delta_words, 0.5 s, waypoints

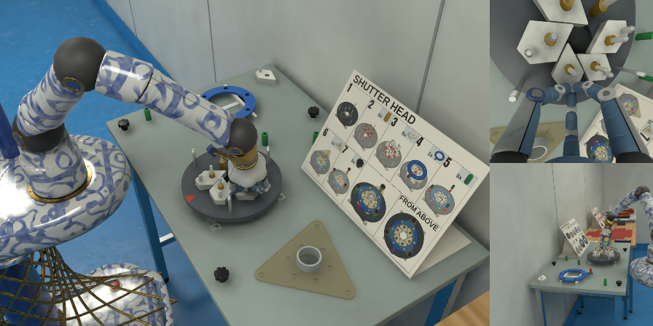R -23 912 878, 7 94 34, 86 -23 46, 5, tips 0 -10 146, 11 6 146, -8 5 146. Base. Camera 994, -3 69 73, 100 4 0

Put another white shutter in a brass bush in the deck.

R left 1 near 1 tipaway 0 open 15t500492500i507504500m493504500 B500500500
